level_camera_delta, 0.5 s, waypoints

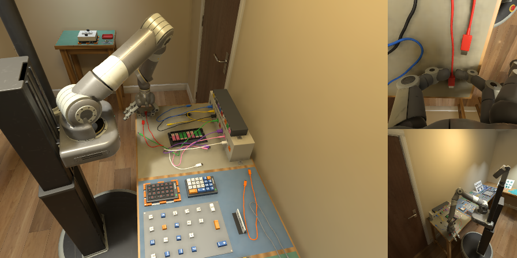R -234 913 1085, -3 100 -1, -97 -3 -22, 9, tips 0 -17 157, 30 125 156, 0 15 160, -30 125 157. Base. Camera 1716, 4 68 73, 100 -7 0

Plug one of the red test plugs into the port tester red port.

R500501500500500500491t500505501i500500501m500495500r500500500 B500500500
